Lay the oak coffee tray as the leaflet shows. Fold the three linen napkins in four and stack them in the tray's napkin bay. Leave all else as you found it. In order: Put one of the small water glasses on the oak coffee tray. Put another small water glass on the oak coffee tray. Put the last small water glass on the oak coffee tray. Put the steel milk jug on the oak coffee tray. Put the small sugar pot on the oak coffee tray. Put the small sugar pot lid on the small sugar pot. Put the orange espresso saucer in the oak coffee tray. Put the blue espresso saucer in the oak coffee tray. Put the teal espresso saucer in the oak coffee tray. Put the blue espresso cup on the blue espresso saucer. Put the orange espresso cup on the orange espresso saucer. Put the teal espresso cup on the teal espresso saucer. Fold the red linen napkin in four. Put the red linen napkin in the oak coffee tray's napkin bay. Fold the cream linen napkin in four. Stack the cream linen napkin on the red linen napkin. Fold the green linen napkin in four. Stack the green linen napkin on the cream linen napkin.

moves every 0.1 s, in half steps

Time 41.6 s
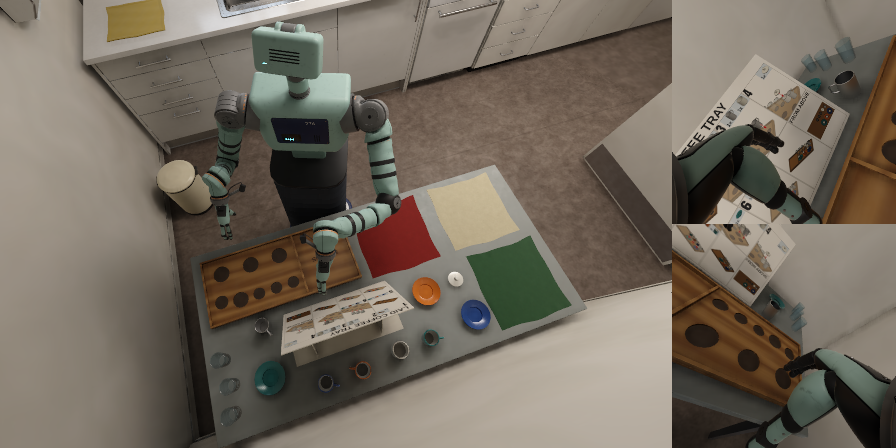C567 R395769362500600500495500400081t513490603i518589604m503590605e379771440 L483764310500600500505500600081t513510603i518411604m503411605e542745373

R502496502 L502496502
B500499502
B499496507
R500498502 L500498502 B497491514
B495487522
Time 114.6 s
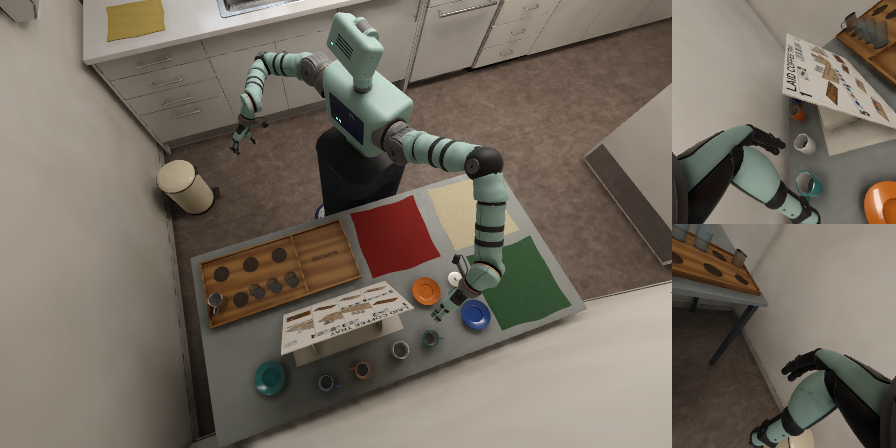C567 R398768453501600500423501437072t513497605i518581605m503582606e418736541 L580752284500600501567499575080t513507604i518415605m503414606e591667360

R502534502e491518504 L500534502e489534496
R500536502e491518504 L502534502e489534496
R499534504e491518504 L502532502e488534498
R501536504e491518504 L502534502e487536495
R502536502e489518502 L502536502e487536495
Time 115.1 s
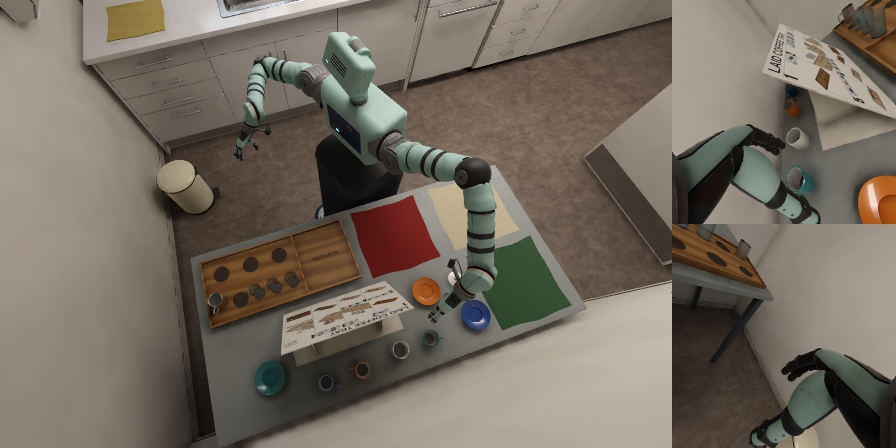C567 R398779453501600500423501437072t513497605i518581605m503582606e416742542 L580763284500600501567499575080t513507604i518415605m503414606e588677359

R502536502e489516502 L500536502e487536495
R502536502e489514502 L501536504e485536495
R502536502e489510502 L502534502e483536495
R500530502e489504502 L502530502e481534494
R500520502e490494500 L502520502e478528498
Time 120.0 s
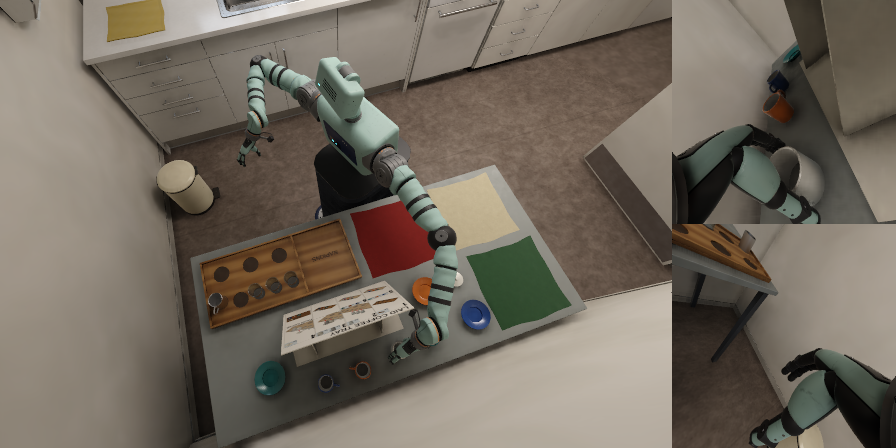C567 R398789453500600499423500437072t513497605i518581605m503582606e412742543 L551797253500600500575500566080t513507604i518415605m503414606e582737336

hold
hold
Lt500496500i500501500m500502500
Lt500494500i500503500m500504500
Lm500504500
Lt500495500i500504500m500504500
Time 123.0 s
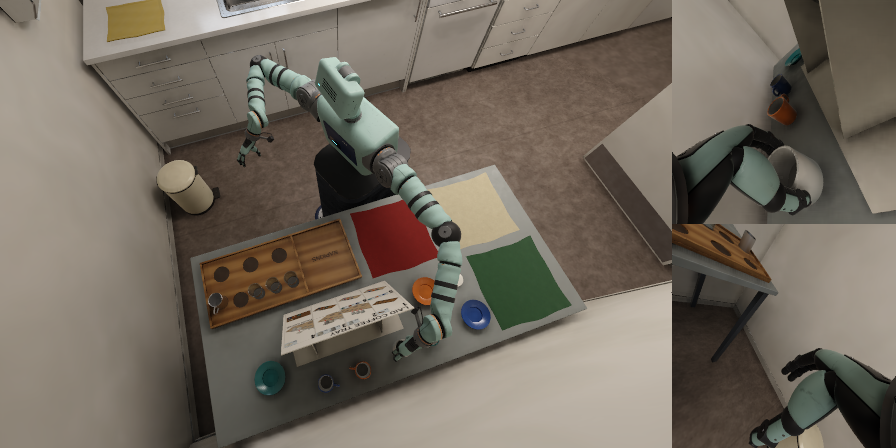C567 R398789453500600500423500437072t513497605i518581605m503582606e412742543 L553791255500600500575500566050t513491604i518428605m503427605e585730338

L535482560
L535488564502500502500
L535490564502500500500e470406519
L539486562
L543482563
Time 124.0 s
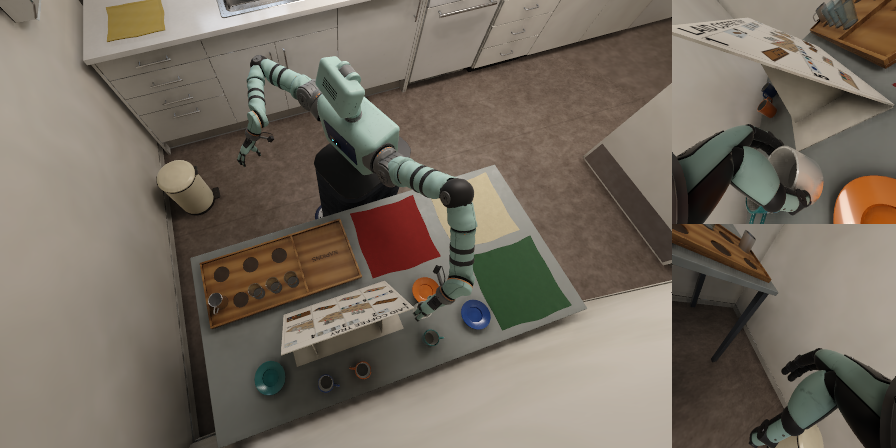C567 R398789453500600499423500437072t513497605i518581605m503582606e412742543 L573785288500600500575500567050t513491604i518429605m503427605e582692354

L528486548
L522488537
L516492525
L508494514
hold
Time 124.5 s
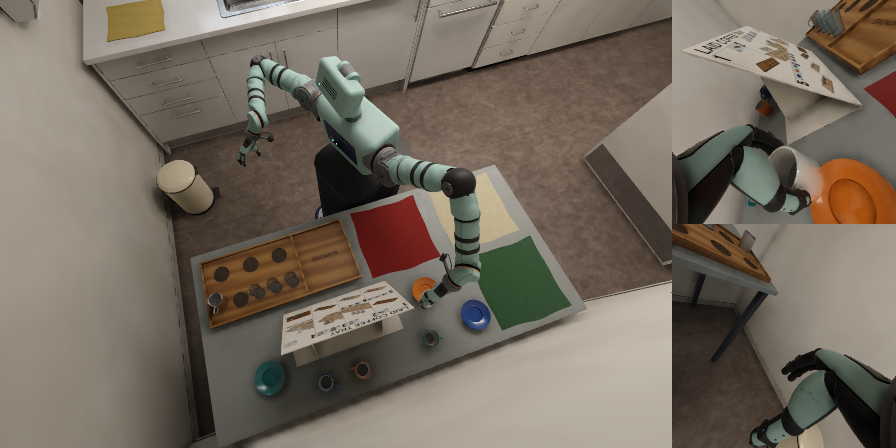C567 R398789453500600499423500437072t513497605i518581605m503582606e412742543 L578783296500600500575500566050t513491604i518429605m503427605e582688358

hold
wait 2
R502496502 L502498502
R502492502
R502486502e498482498 Le508498500
R502482502e500474498 Le515494499
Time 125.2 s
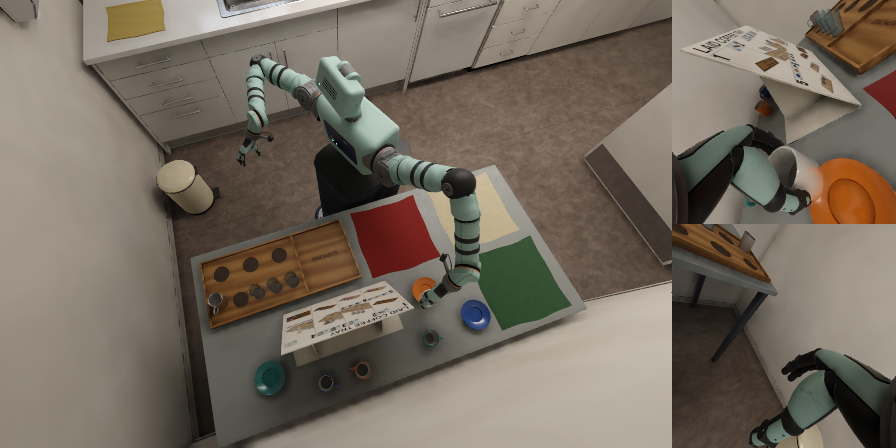C567 R398788453500600499423500437072t513497605i518581605m503582606e412740543 L578783296500600501575500566050t513491604i518429605m503427605e583688358

R501476504e502474500 Le517492495
R501472504e502476500 L502498502e518492493
R502470502e502474498 Lt500483498i499511499m501507499e520490494
R500466502e502472498 Le522490492
R500462502e504470499 Le524490492
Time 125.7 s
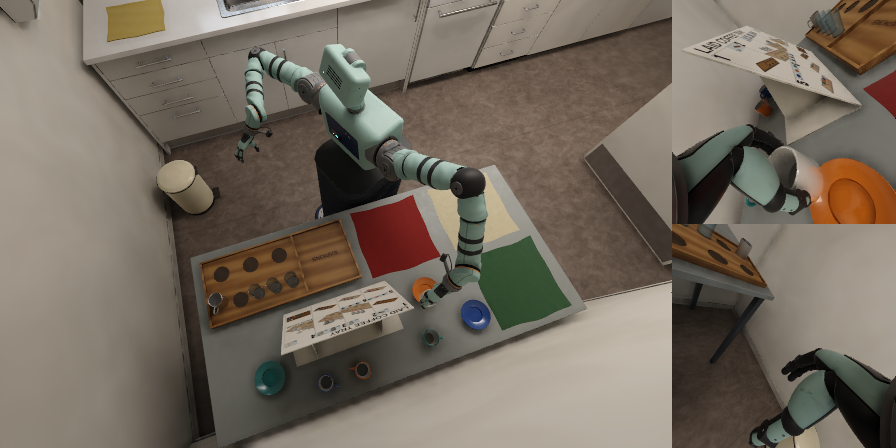C567 R398780453500600499423500437072t513497605i518581605m503582606e413732543 L579783296500600501575500566050t513491604i518429605m504427605e588685357

R502460502e504468499 Le524490492
R500458502e504464499 Le522490492
R500458502e504464499 Le520490492
R502456502e504462499 L499498504e520492492
R500456502e504462501 Le520492494
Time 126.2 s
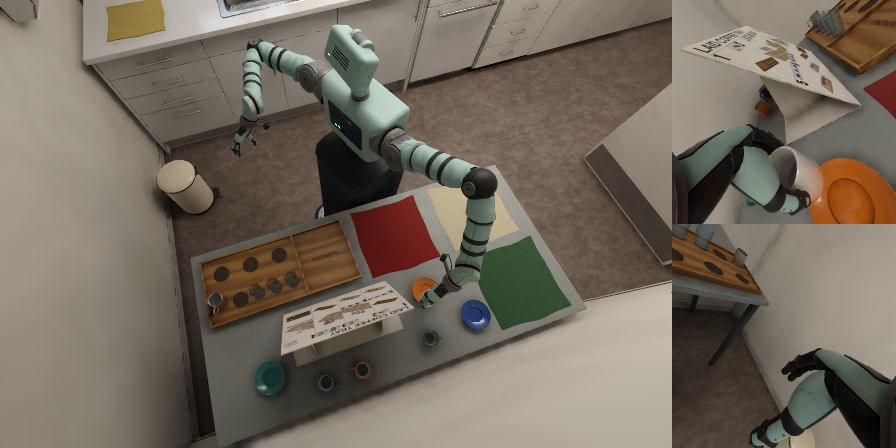C567 R398769453500600499423500437072t513497605i518581605m503582606e414721543 L579783296500600501575500566050t513491604i518429605m504427605e594683354

R500458502e504462501 Le518492493
R502458502e504462501 Le516492493
R502460502e504464501 Le514492492
R500464502e502466500 Le511492494
R499468504e502468500 L500494502e507494495
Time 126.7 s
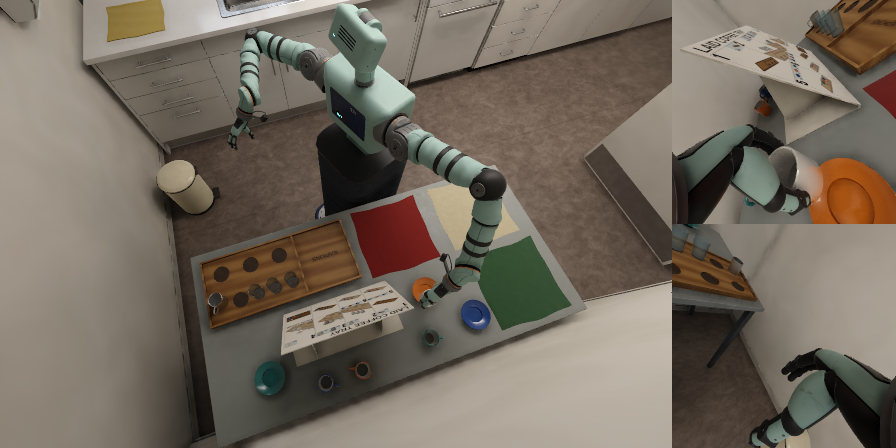C567 R398758453500600499423500437072t513497605i518581605m503582606e415711543 L579783296500600501575500566050t513491604i518429605m504427605e598681352

R499470504e502472500 L500494502e505494495
R500474502e502474498 Le505494497
R500478502e500478498 Le505494497
R500484502e500488498 L500494502
R500488502e500490500
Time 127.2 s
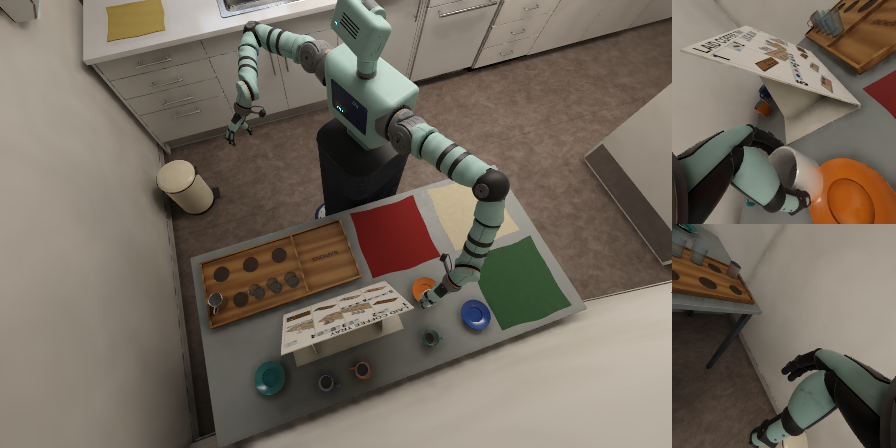C567 R398752453500600500423500437072t513497605i518581605m503582606e415705543 L578783296500600501575500566050t513491604i518429605m504427605e600680351

Re500492502
hold
hold
hold
hold
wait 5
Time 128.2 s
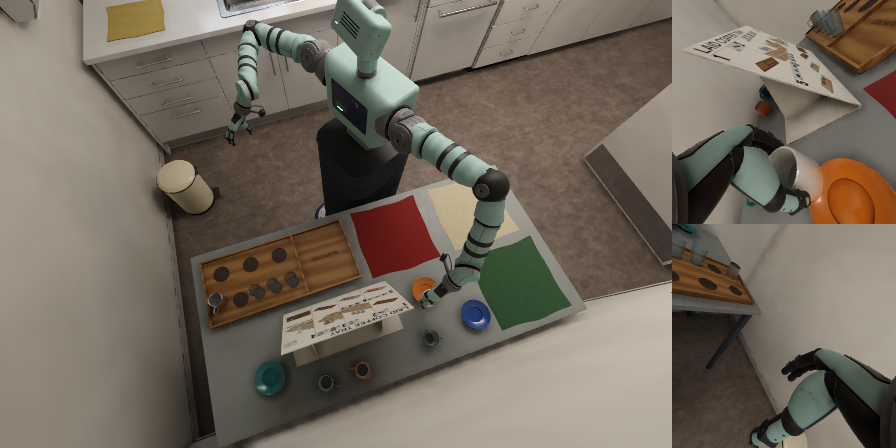C567 R398752453500600499423500437072t513497605i518581605m503582606e415704543 L578783296500600501575500566050t513491604i518429605m504427605e600680351

Le493498497
hold
hold
hold
L493490517
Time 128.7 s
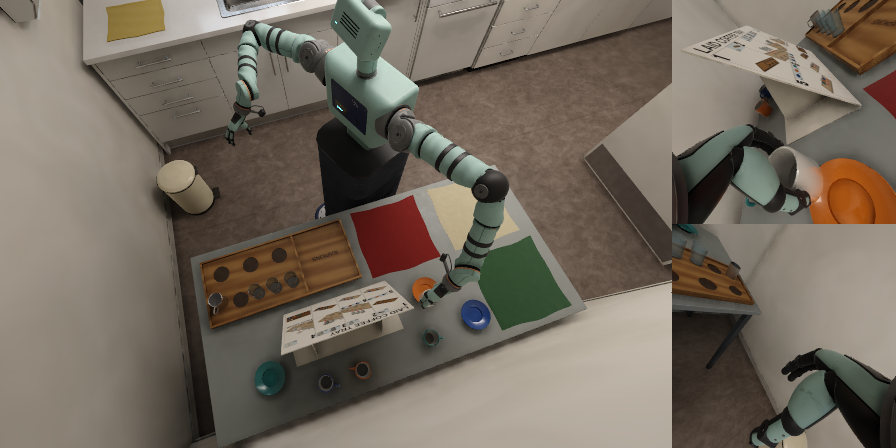C567 R398752453500600499423500437072t513497605i518581605m503582606e415704543 L578783296500600501575500566050t513491604i518429605m504427605e599680351

L486482532
R501498504 L479476547498498500500e527476532
L470472560e540478548
L460470582500496502500
L460468584502496502500
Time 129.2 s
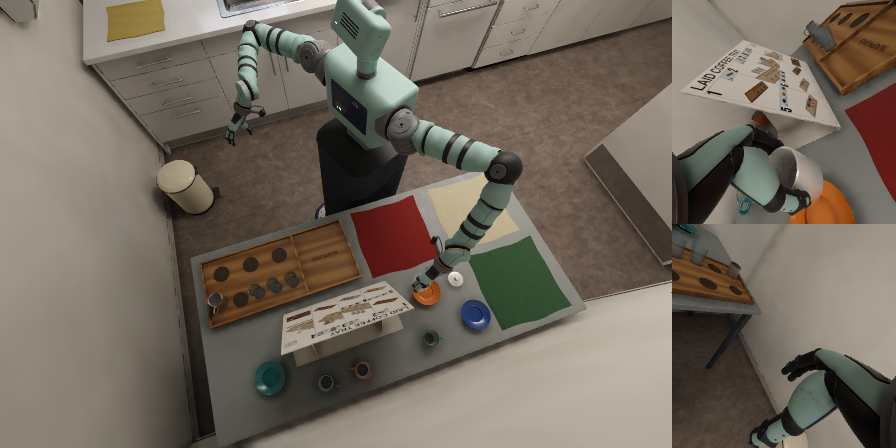C567 R398752453500600500423500437072t513497605i518581605m503582606e415704543 L571777312500600499573500568050t513491604i518429605m504427605e607674361

L460466580502496500500
L458466573500496500500t502483498
L446472559
L435476541500496502500
L423482522502494500500e499520485
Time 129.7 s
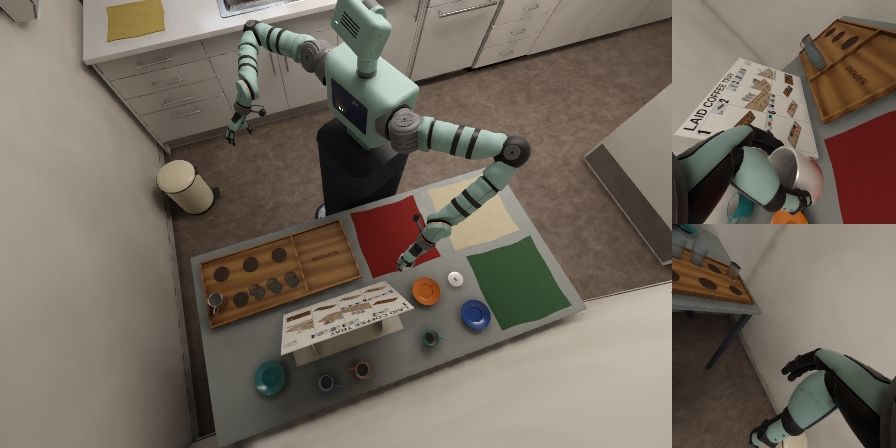C567 R398752453500600499423500437072t513497605i518581605m503582606e415704543 L556770328500600499570500572050t514491605i518429605m504428605e617677375

L413486506502494500500e472506446
L409488497500494500500e455498428
L409488497e441492424
L408488501500494502500e431490424
L408486501500492502500
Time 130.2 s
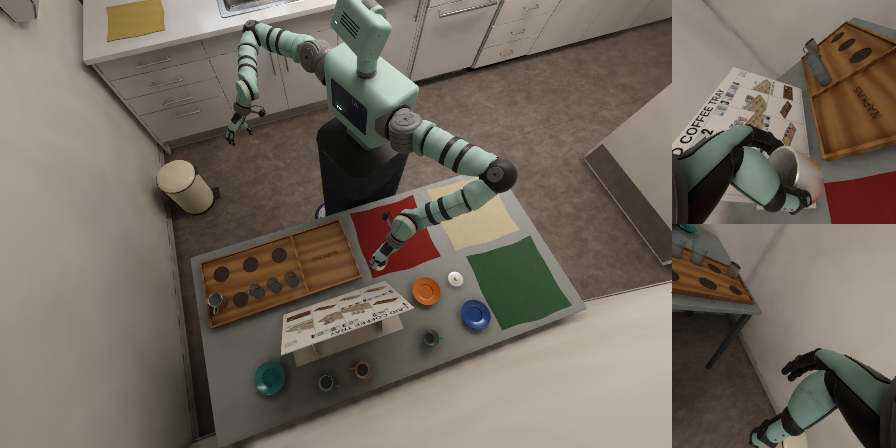C567 R398752453500600500423500437072t513497605i518581605m503582606e415704543 L531768327500600500566500575050t514491605i518429605m504428605e604676357

L408486501500494502500
L410486501500494502500e421504442
L408486501500494500500e420508448
L413488500500494500500e417508456
L425488500
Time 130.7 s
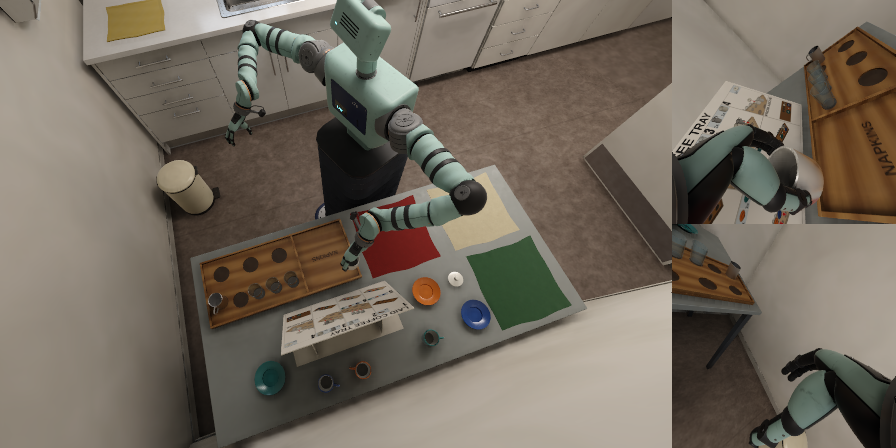C567 R398752453500600500423500437072t513497605i518581605m503582606e415704543 L505765327500600500561499579050t514491605i518429605m504428605e581677341

L437488500498496502500
L455492502
L469494502t500483498
L485494501
hold
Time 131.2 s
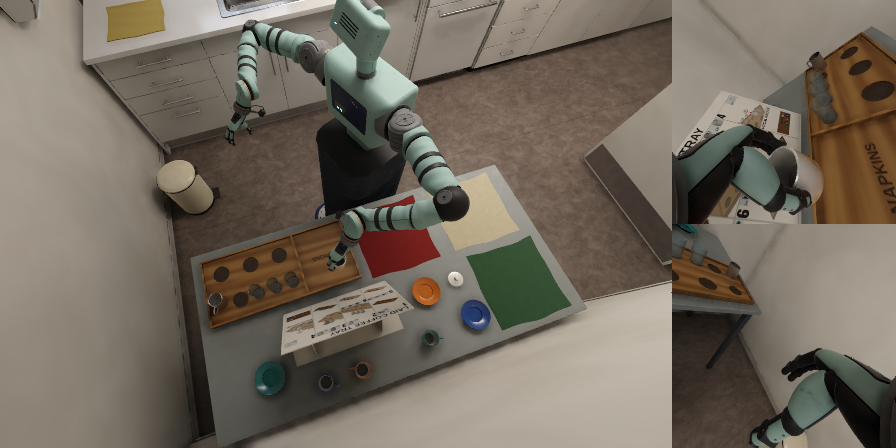C567 R398752453500600499423500437072t513497605i518581605m503582606e415704543 L496764327500600500560500580050t514491605i518429605m504428605e570677337

L502496502500498500500
hold
hold
hold
L502496500
B503499500
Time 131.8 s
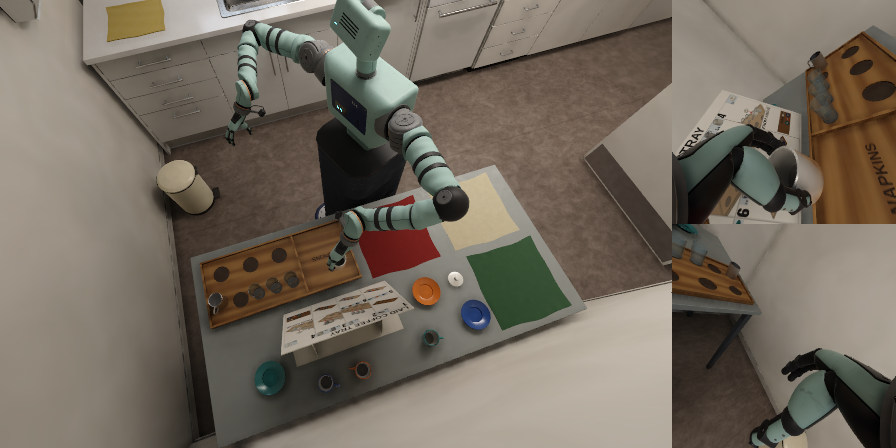C567 R398752453500600499423500437072t513497605i518581605m503582606e415704543 L496764327500600500559500580050t514491605i518429605m504428605e570677337

B512495501
B524490502
B536485503
B545481504
B551478505
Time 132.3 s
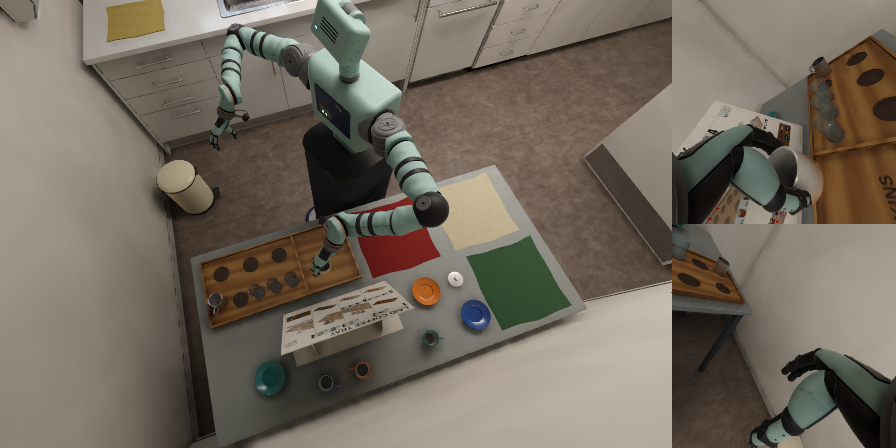C567 R380752446500600499423500436072t513497605i518581605m503582606e399704537 L479764321500600500558500581050t514491605i518429605m504428605e555677332

B555477505
B555477504
B550479504
B544482504
B535485503
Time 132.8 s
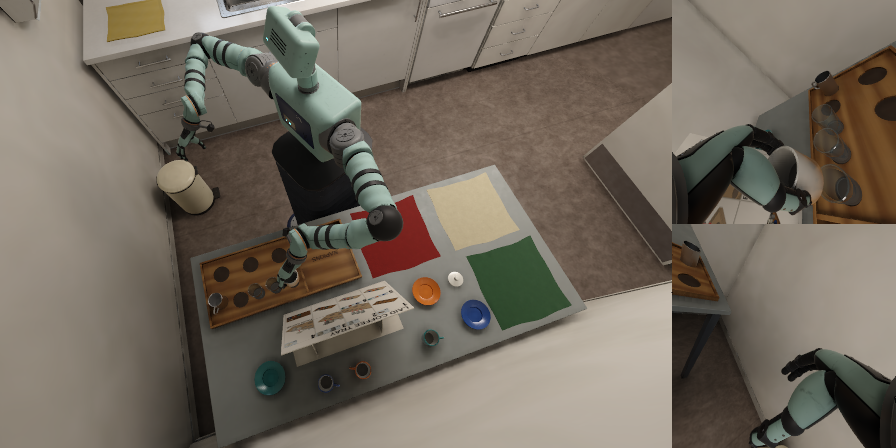C567 R350753435501600499424500435072t513497605i518581605m503582606e368703527 L452764311500600500557500582050t514491605i518429605m504428605e529677324

Lt499483498i499510500m500507499 B524490502
B511495501
hold
hold
hold
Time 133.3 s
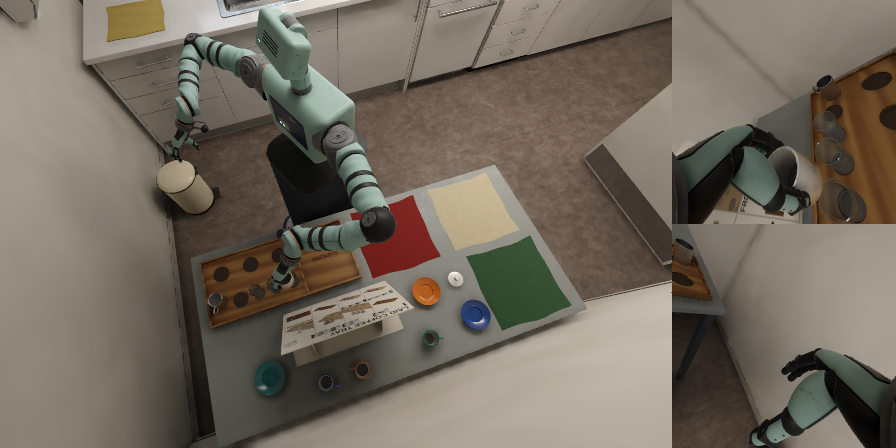C567 R348752434500600499425499434072t513497605i518581605m503582606e361703525 L449764311500600499557501582050t512491604i517429606m504427605e523677323

hold
hold
hold
hold
hold
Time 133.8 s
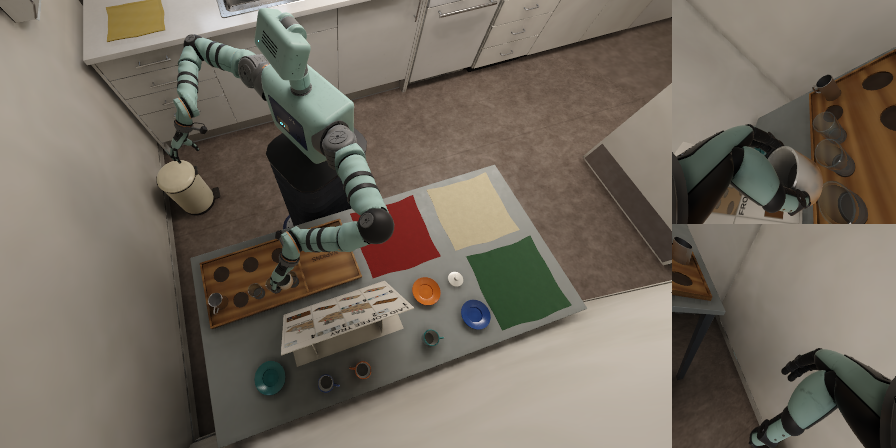C567 R346752433501600499425500434072t513497605i518581605m503582606e361704524 L448764310500600500557500582050t512491604i517429606m504427605e522677323

hold
L490496498500494500500
L471498492500486500500
L453500489500480500500
L439498486500474500500
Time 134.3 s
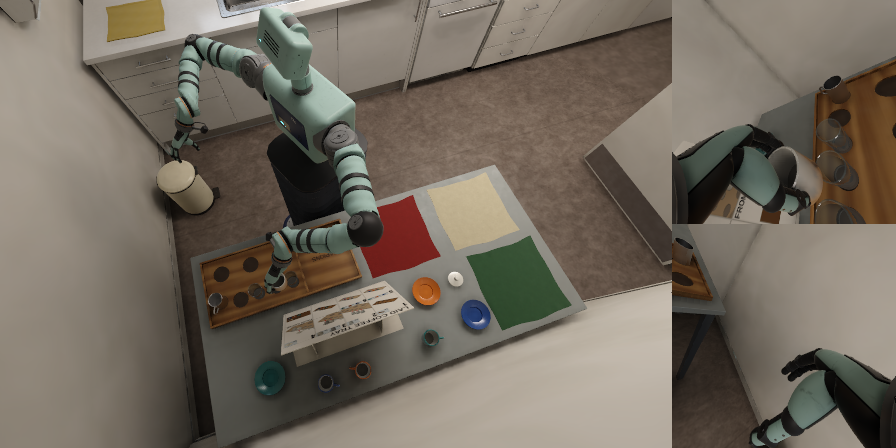C567 R347752433500600499424500434072t513497605i518581605m503582606e361704524 L441765308500600500547500589050t512491604i517429606m504427605e514678321

L432496485500470500500
L428496484498466500500
L426498484498466500500e396506503
L424498483498466502500
L424496483498464502500t502483498i500511499
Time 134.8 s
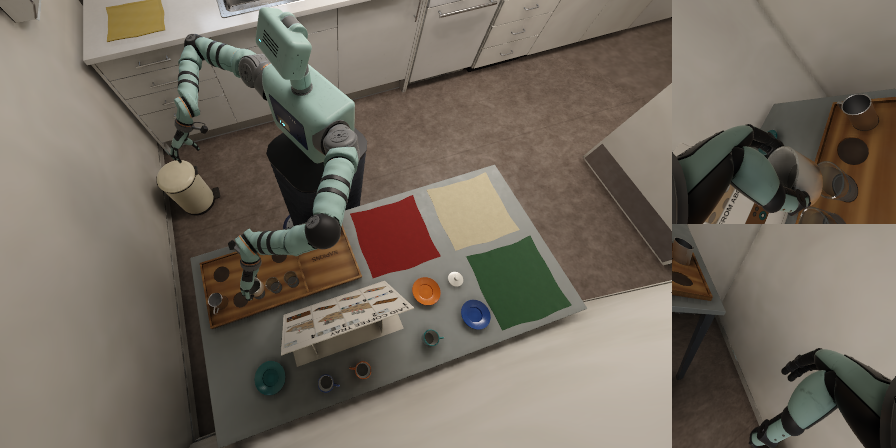C567 R347752434500600499424500434072t513497605i518581605m503582606e361704524 L419765303500600500516500599050t512491604i517429606m504427605e488680320

L424498483500466500500
L426502482500468500500
L432508483498470502500
L451530489498478502500
L473552493498490502500
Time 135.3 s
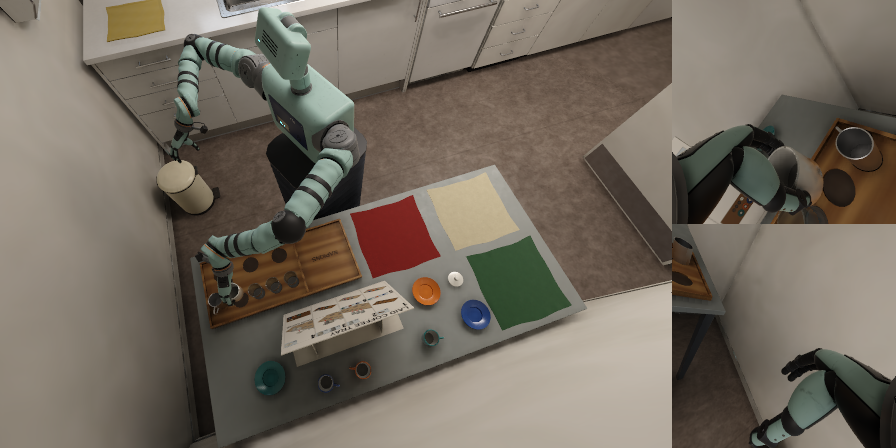C567 R347752434500600499425500434072t513497605i518581605m503582606e361704524 L401771299501600501489499599050t513491605i518429605m504428605e465688327

L489568496
L498574498
L503566496
L504554499
L504542501e488530512
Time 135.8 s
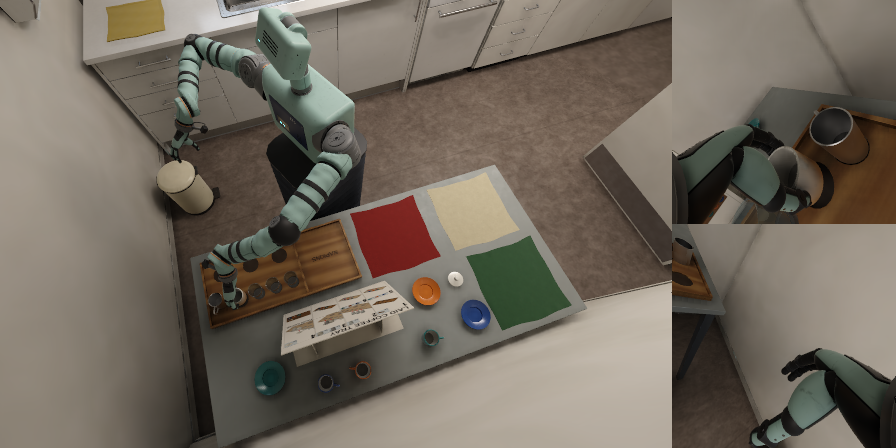C567 R347752434500600499425500434072t513497605i518581605m503582606e361704524 L400789299500600500489500599050t513491605i518429605m504428605e460702330

L504528501
L504512501
hold
hold
hold
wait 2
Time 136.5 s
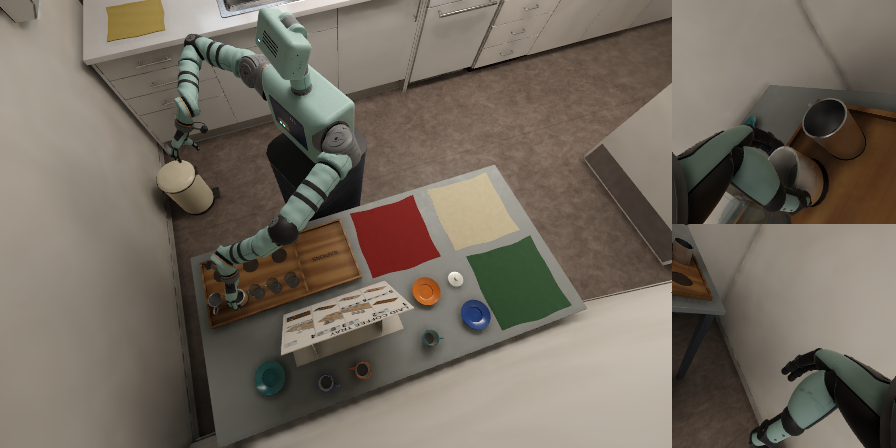C567 R347752434500600499425500434072t513497605i518581605m503582606e361704524 L400792299500600500489500599050t513491605i518429605m504428605e459705332

L505496497
hold
hold
hold
L502498500
L498498498
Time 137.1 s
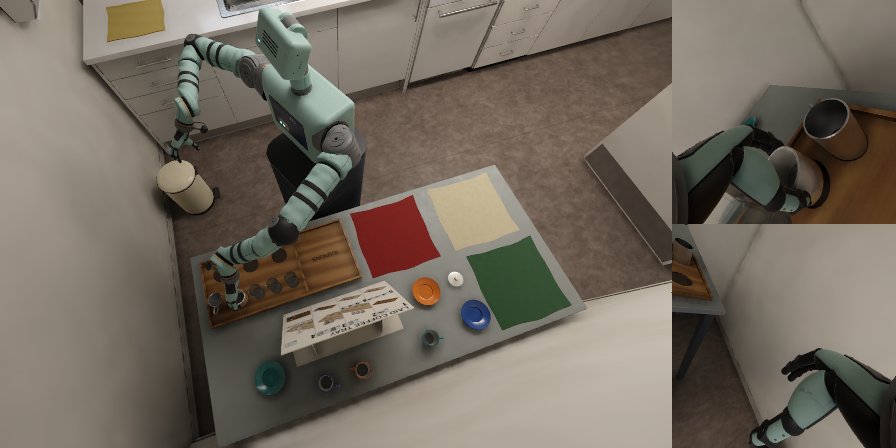C567 R347752434500600499425500434072t513497605i518581605m503582606e361704524 L400792298500600500489500599050t513491605i518429605m504428605e459705331

L498500498
L502502500
L504502501
L504502501
L502502500
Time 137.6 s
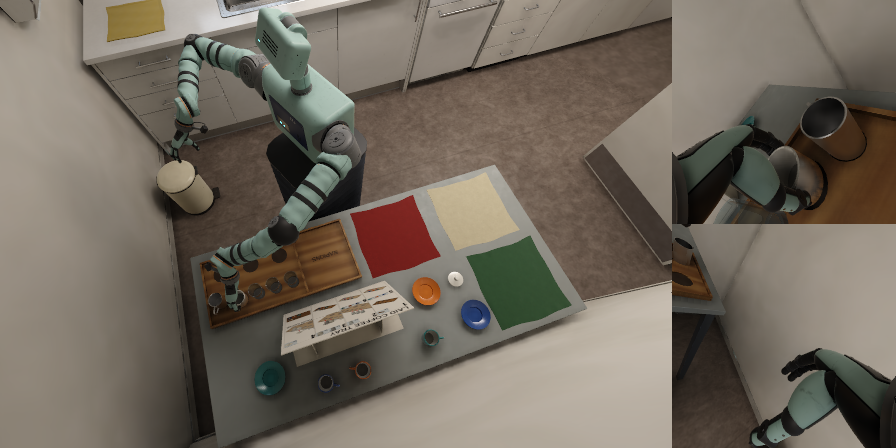C567 R347752434500600499425500434072t513497605i518581605m503582606e361704524 L400793298500600500489500599050t513491605i518429605m504428605e458706332

L502502500
L502502502t500483498
L502502502
L504502501
L504504501
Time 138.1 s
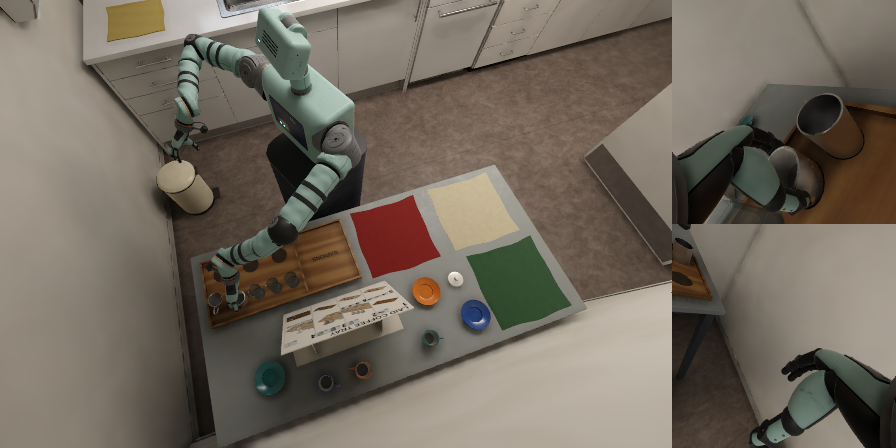C567 R347752434500600499425500434072t513497605i518581605m503582606e361704524 L400795298500600500489500599050t513491605i518429605m504428605e458708333

L502504500
L504504501
L504496501
hold
hold
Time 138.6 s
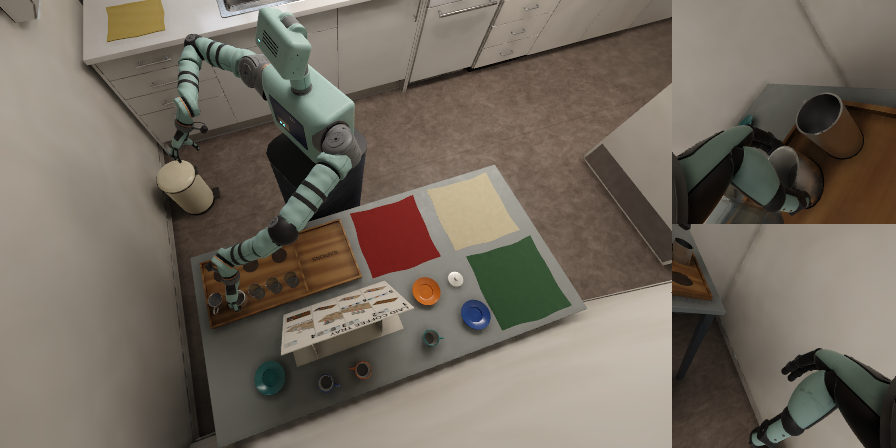C567 R347752434500600499425500434072t513497605i518581605m503582606e361704524 L400795298500600500489500599050t513491605i518429605m504428605e458708333

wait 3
Lt500491500i499505500m500504500
Lt499500500i500501500m500501500
Lt500501500i500499500m500499500
Lt500501500i500498500m500498500
Lt500501500i500498500m500497500
Lt500502500i500497500m500497500
Lt500510500i500492500m500492500
Lt500511500i500490500m500491500
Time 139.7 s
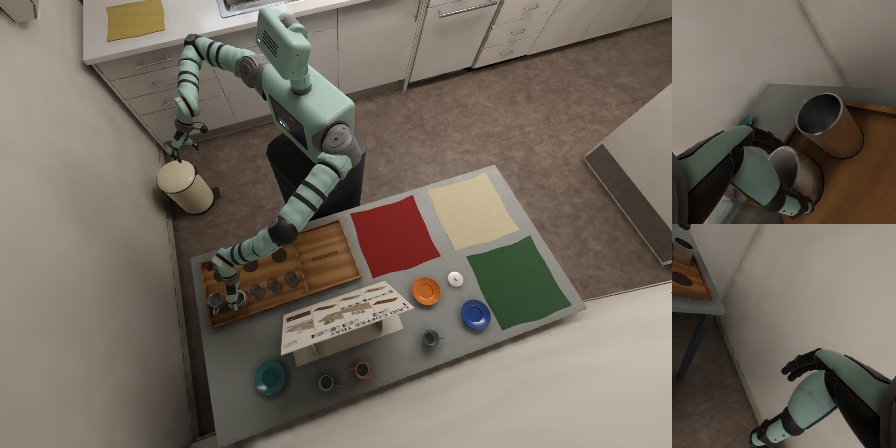C567 R347752434500600499425500434072t513497605i518581605m503582606e361704524 L400795298500600500489500599064t513499605i518422606m503421605e458708333

Lm500493501
hold
hold
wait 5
L502490500
L502476500
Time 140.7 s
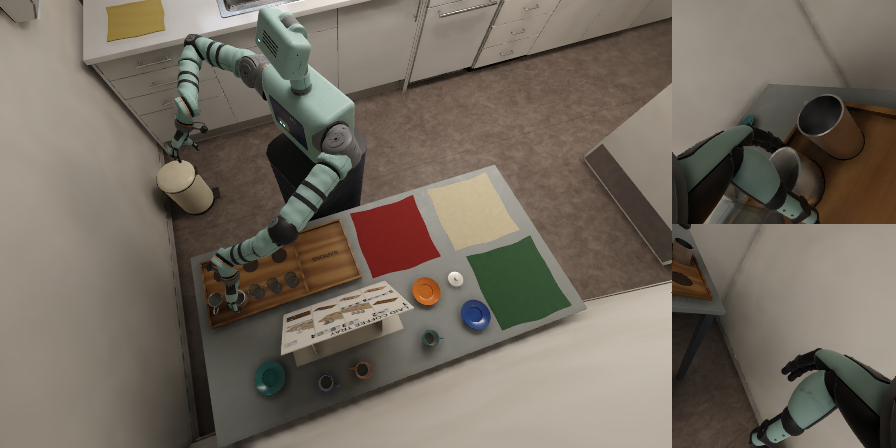C567 R347752434500600499425500434072t513497605i518581605m503582606e361704524 L400794298500600500489500599076t512505605i518416605m503416606e458708333

L502456500
L502438500
L506428501
L512420502502502500500
L522416504502506500500
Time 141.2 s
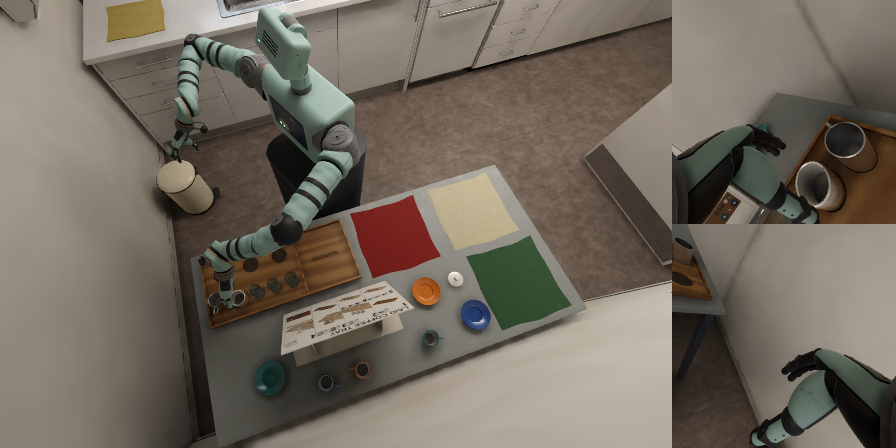C567 R347752434500600499425500434072t513497605i518581605m503582606e361704524 L401776298499600500491500600076t513505605i518416605m503416606e463695328

L533418506500510498500e542430482
L537426507500512498500
L533436508502512498500
L527450507502510498500
L520464504500506500500
